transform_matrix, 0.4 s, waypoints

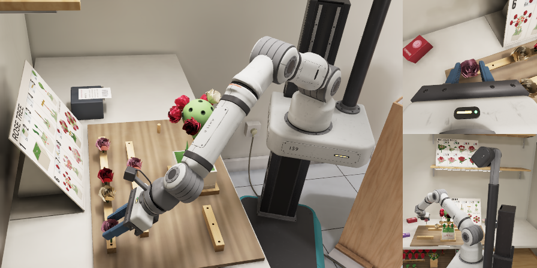R 675 -491 98, 10 -72 -68, -99 -14 0, 43. Base. Camera 1344 -227 870, -82 -9 -57, -16 98 8
matrix: 0.091 -0.990 0.103 0.675 -0.676 -0.138 -0.724 -0.491 0.731 -0.004 -0.682 0.098; gripper: 0.043
base: 0.000 0.000 0.000

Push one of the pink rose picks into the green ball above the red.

matrix: 0.441 -0.890 0.115 0.614 -0.779 -0.442 -0.445 -0.457 0.447 0.107 -0.888 0.204; gripper: 0.033
